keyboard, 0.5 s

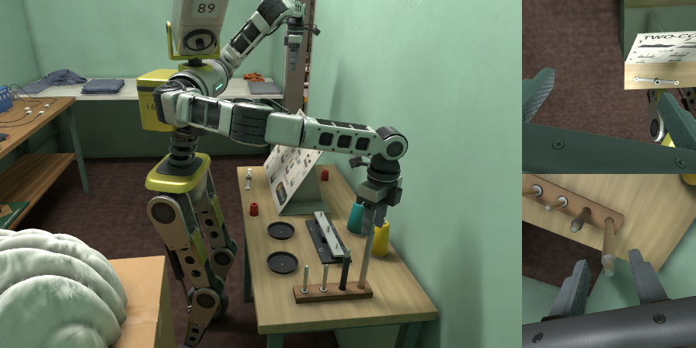R 275 479 709, 0 100 0, 73 0 68, 42. L 144 253 1554, 0 100 0, -15 0 -99, 110. Base. Camera 689, 1 44 90, 100 -2 0

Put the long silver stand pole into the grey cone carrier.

R> f35
